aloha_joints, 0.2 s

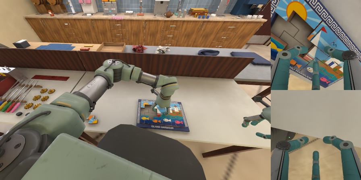R joints 117 72 -125 101 -113 96 -91, 431 -467 139, 0 0 -100, -3 -100 0, 44, tips 0 -30 146, 26 15 147, -26 15 146. L joints 82 9 -99 95 -128 96 56, 447 -34 39, 1 -1 -100, 100 -5 1, 48, tips 0 32 147, 27 -16 146, -29 -16 147. Torso joints 356. Base. Head 19 48. Camera 100 23 588, 63 22 -75, 32 -95 0
[1.435, 0.153, -1.722, 1.665, -2.241, 1.680, 0.973, 0.34, 0.000, 0.032, 0.147, 0.027, -0.016, 0.146, -0.029, -0.016, 0.147, 2.037, 1.263, -2.173, 1.766, -1.970, 1.668, -1.592, 0.31, 0.000, -0.030, 0.146, 0.026, 0.015, 0.147, -0.026, 0.015, 0.146, 0.356, 0.000, 0.000, 0.000, 0.328, 0.839]

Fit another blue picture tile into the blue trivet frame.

[1.456, 0.184, -1.712, 1.717, -2.235, 1.701, 1.002, 0.34, 0.000, 0.033, 0.147, 0.028, -0.016, 0.146, -0.028, -0.016, 0.147, 2.037, 1.263, -2.173, 1.767, -1.970, 1.668, -1.592, 0.31, 0.000, -0.029, 0.146, 0.026, 0.015, 0.147, -0.025, 0.014, 0.146, 0.356, 0.000, 0.000, 0.000, 0.327, 0.839]
